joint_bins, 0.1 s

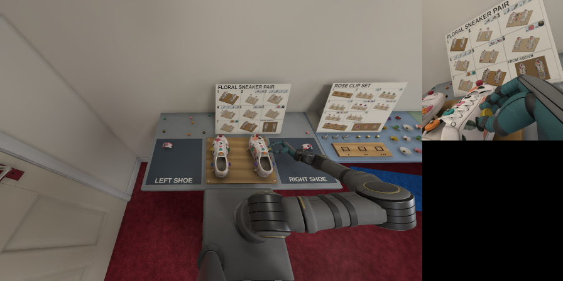R joints 92 68 43 99 29 58 -55, 392 -158 892, 1 93 -37, 100 -3 -5, 10, tips 12 26 104, 21 47 106, 6 51 105. Torso joints 576. Base. Head 0 56. Camera 10 158 1536, 56 0 -83, 0 -100 0

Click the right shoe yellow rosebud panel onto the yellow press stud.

128 128 128 128 128 128 128 0 128 127 128 128 128 128 128 128 128 128 128 128 128 128 128
